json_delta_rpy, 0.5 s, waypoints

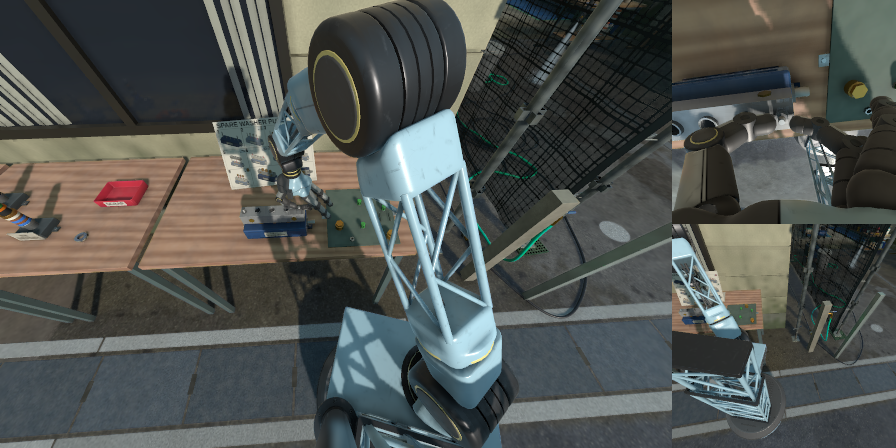R 511 483 954, -1 -1 -100, 11 -99 0, 16, tips 0 -22 158, 30 114 165, 0 17 161, -30 115 165. Base. Camera 10 220 1626, 56 13 -82, 23 -97 0

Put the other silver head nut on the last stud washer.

{"arm": {"position": {"x": -1.1, "y": -12.6, "z": 10.0}, "rotation": {"roll": 0.0, "pitch": 0.0, "yaw": 2.4}, "grip": 0.14, "thumb": {"thumb_x": 0.0, "thumb_y": -2.3, "thumb_z": 0.1}, "index": {"index_x": 0.0, "index_y": 9.5, "index_z": -7.4}, "middle": {"middle_x": 0.0, "middle_y": 4.1, "middle_z": -0.5}, "ring": {"ring_x": 0.0, "ring_y": 9.5, "ring_z": -7.3}}}
